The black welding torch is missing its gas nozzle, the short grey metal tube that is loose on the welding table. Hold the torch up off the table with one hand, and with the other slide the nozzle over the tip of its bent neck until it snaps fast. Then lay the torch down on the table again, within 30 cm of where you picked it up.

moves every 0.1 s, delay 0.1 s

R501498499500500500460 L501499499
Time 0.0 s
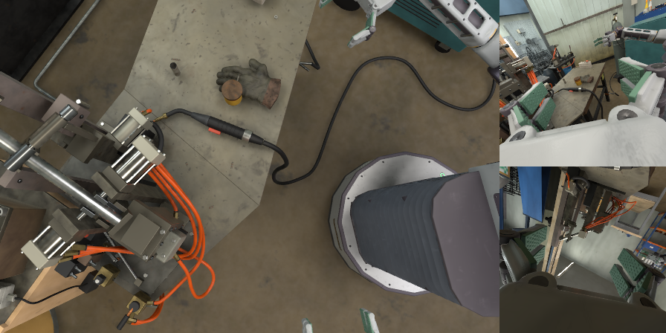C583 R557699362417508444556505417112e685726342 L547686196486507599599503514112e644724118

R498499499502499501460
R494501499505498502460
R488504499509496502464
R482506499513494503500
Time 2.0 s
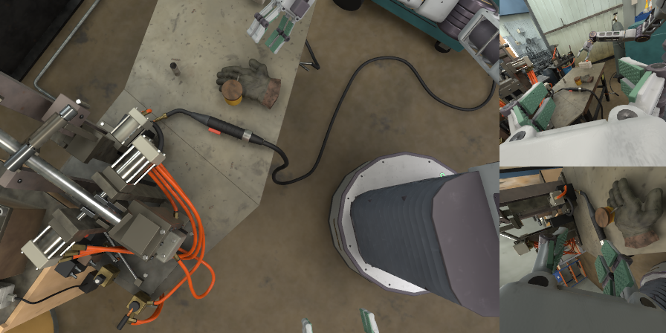C583 R513717361442553438568573498060e643708371 L547686196486507599599503514112e644724118

R476507499517493504500
R476507498517492504500
R476508498517492505500
R477508499517492505500e478481505
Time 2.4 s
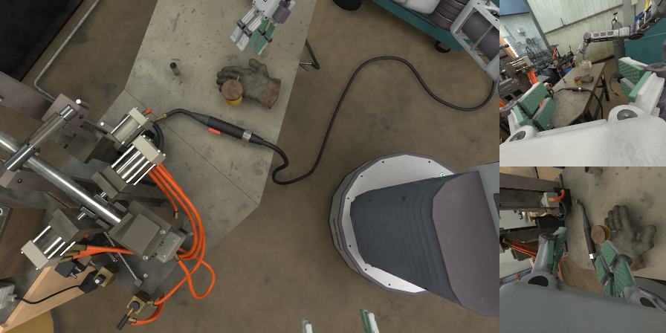C583 R502721361445563445562575525060e633701374 L547686196486507599599503514112e644724118

R477507499517493505500e478481504
R476507499517493505500
R476507499517492505500
R476507499517492505500
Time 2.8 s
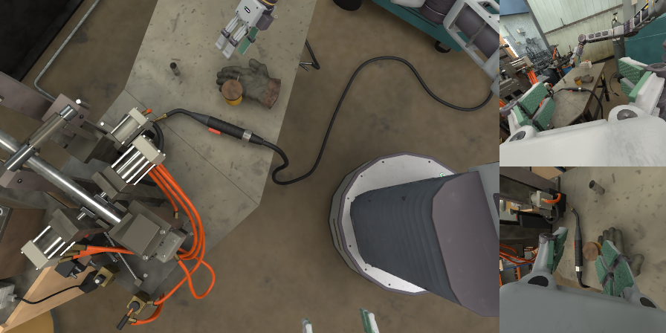C583 R492726361447572456553569550060e624693375 L547686196486507599599503514112e644724118

R476507499517492506500
R476507498517493506500
R476507497517493505500
R475507497517492505500
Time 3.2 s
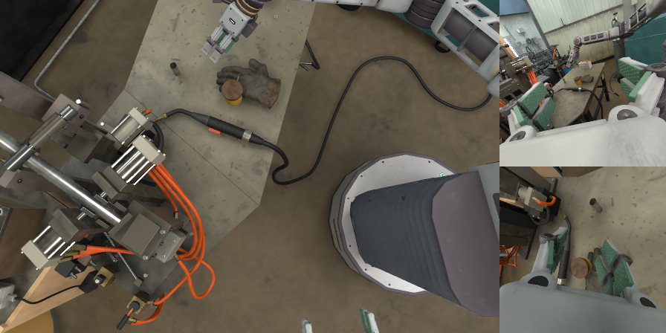C583 R481729361446578468540557571060e614692372 L547686196486507599599503514112e644724118

R475508497517492505500
R475508498517492505500
R476507498517492505500
R476506497517492506500
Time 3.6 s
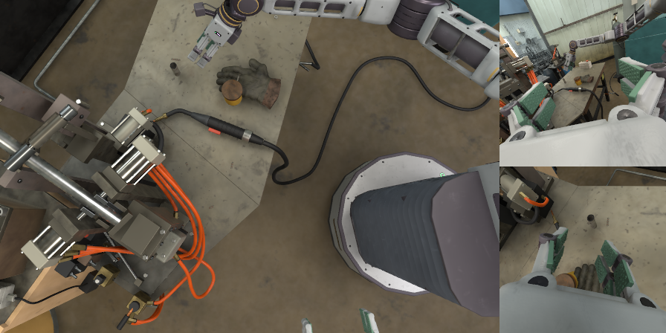C583 R470734362444581481527540588060e604694366 L547686196486507599599503514112e644724118

R476507497517492506500
R475507497517493505500
R475507497516493505500
R477506496515493505500
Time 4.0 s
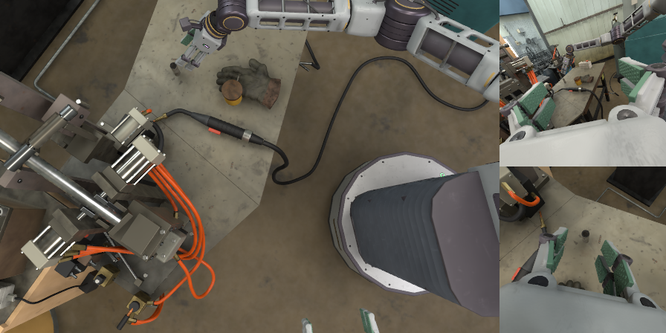C583 R460738362440580494514518597060e596695360 L547686196486507599599503514112e644724118

R481505497513494505500
R485503497511495504500
R492501497507497502500
R497499497
